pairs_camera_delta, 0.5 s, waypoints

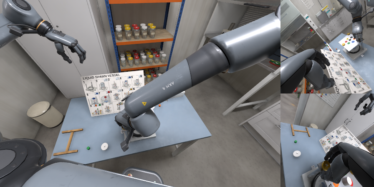R -77 164 489, -3 64 77, -73 -54 42, 34, tips 17 21 123, 26 72 124, 6 72 124, -13 40 66. L -330 -170 501, 0 67 74, -99 13 -11, 40, tips 16 -18 123, 26 -75 125, 6 -75 125, -13 -40 67. Base. Head 10 48. Camera 671, 0 -67 -74

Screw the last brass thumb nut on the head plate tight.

R: position x=+0 y=-1 z=+0 rotation rx=-0.1 ry=-2.8 rz=-2.6 thumb thumb_x=+0 thumb_y=+0 thumb_z=+0 index index_x=+0 index_y=+0 index_z=+0 middle middle_x=+0 middle_y=+0 middle_z=+0 ring ring_x=+0 ring_y=+0 ring_z=+0 | L: position x=-1 y=+0 z=+0 grip=+1 thumb thumb_x=+0 thumb_y=+1 thumb_z=+0 index index_x=+0 index_y=+0 index_z=+0 middle middle_x=+0 middle_y=+0 middle_z=+0 ring ring_x=+0 ring_y=+0 ring_z=+0 | base forward=+0 left=+0 turn_left=+0.0
